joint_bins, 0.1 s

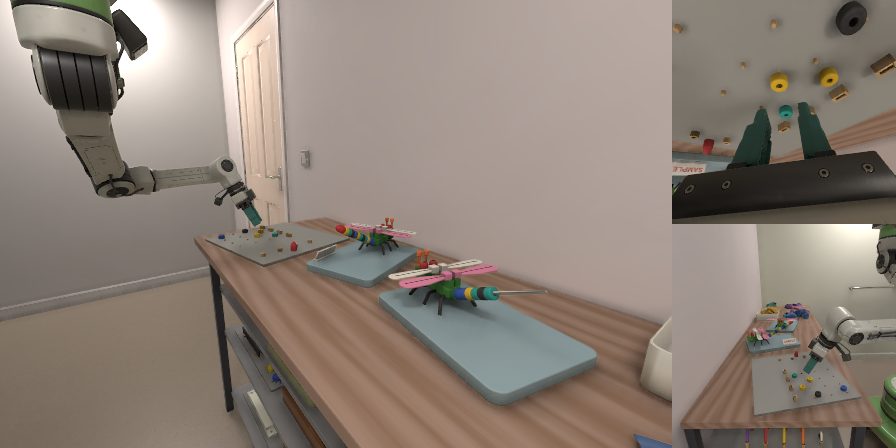R joints -77 55 82 83 -73 -71 44, 836 173 74, 34 -32 -88, 70 72 1, 33. Torso joints 516. Base. Camera 148 -774 325, 76 61 -23, 63 -78 -1

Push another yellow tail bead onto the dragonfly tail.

128 125 129 125 129 130 131 90 128 128 128 128
